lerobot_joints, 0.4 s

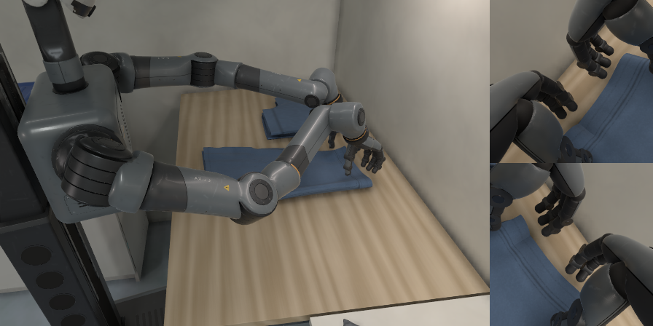R joints 59 16 -40 60 34 -70 29, 739 -39 54, -9 -2 -100, 97 22 -9, 55, tips 17 11 124, 27 83 125, 6 83 125, -16 83 121. L joints 75 31 -71 58 73 -52 17, 757 69 59, -8 4 -100, -89 45 9, 55, tips 17 -11 124, 27 -82 125, 6 -82 124, -16 -82 121. Torso joints 570. Base. Camera 184 -772 705, 23 78 -58, 95 -31 -4
{"right_j1.pos": 59.2, "right_j2.pos": 15.6, "right_j3.pos": -40.1, "right_j4.pos": 60.1, "right_j5.pos": 33.6, "right_j6.pos": -69.7, "right_j7.pos": 29.4, "right_grip.pos": 57, "right_thumb_x.pos": 16.7, "right_thumb_y.pos": 11.0, "right_thumb_z.pos": 123.7, "right_index_x.pos": 26.8, "right_index_y.pos": 82.6, "right_index_z.pos": 124.8, "right_middle_x.pos": 5.6, "right_middle_y.pos": 82.8, "right_middle_z.pos": 124.9, "right_ring_x.pos": -15.8, "right_ring_y.pos": 82.6, "right_ring_z.pos": 121.5, "left_j1.pos": 74.9, "left_j2.pos": 30.6, "left_j3.pos": -71.2, "left_j4.pos": 57.5, "left_j5.pos": 73.5, "left_j6.pos": -52.2, "left_j7.pos": 16.9, "left_grip.pos": 57, "left_thumb_x.pos": 17.1, "left_thumb_y.pos": -11.0, "left_thumb_z.pos": 123.5, "left_index_x.pos": 26.8, "left_index_y.pos": -82.0, "left_index_z.pos": 124.8, "left_middle_x.pos": 5.6, "left_middle_y.pos": -82.4, "left_middle_z.pos": 124.3, "left_ring_x.pos": -15.8, "left_ring_y.pos": -82.5, "left_ring_z.pos": 121.1, "t1.pos": 570.2, "forward.pos": 0.0, "left.pos": 0.0, "turn_left.pos": 0.0}

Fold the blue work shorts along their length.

{"right_j1.pos": 59.1, "right_j2.pos": 14.9, "right_j3.pos": -40.8, "right_j4.pos": 58.3, "right_j5.pos": 32.9, "right_j6.pos": -67.7, "right_j7.pos": 29.4, "right_grip.pos": 57, "right_thumb_x.pos": 16.8, "right_thumb_y.pos": 10.7, "right_thumb_z.pos": 123.8, "right_index_x.pos": 26.6, "right_index_y.pos": 82.8, "right_index_z.pos": 124.8, "right_middle_x.pos": 5.6, "right_middle_y.pos": 82.9, "right_middle_z.pos": 124.9, "right_ring_x.pos": -16.0, "right_ring_y.pos": 82.4, "right_ring_z.pos": 121.5, "left_j1.pos": 73.9, "left_j2.pos": 29.7, "left_j3.pos": -71.5, "left_j4.pos": 56.4, "left_j5.pos": 72.7, "left_j6.pos": -50.6, "left_j7.pos": 16.7, "left_grip.pos": 57, "left_thumb_x.pos": 17.2, "left_thumb_y.pos": -10.7, "left_thumb_z.pos": 123.5, "left_index_x.pos": 26.7, "left_index_y.pos": -82.2, "left_index_z.pos": 124.8, "left_middle_x.pos": 5.6, "left_middle_y.pos": -82.5, "left_middle_z.pos": 124.3, "left_ring_x.pos": -15.9, "left_ring_y.pos": -82.5, "left_ring_z.pos": 121.0, "t1.pos": 570.2, "forward.pos": 0.0, "left.pos": 0.0, "turn_left.pos": 0.0}
